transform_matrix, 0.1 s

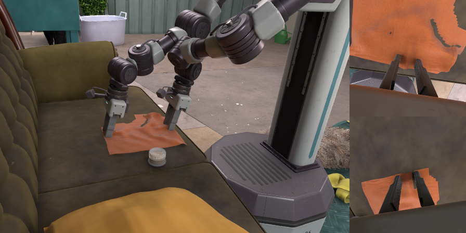R 631 -96 418, 25 0 -97, -1 -100 0, 31. L 412 -89 419, 26 0 -97, 0 -100 0, 34. Camera 781 780 926, -37 -82 -44, -92 38 7
right matrix: 0.969 -0.012 0.247 0.631 -0.012 -1.000 0.000 -0.096 0.247 -0.003 -0.969 0.418; gripper: 0.031
left matrix: 0.967 -0.004 0.256 0.412 -0.003 -1.000 -0.005 -0.089 0.256 0.004 -0.967 0.419; gripper: 0.034

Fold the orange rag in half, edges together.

right matrix: 0.969 -0.013 0.245 0.632 -0.014 -1.000 0.001 -0.096 0.245 -0.004 -0.969 0.413; gripper: 0.021
left matrix: 0.968 -0.004 0.249 0.413 -0.001 -1.000 -0.010 -0.089 0.249 0.010 -0.968 0.413; gripper: 0.024
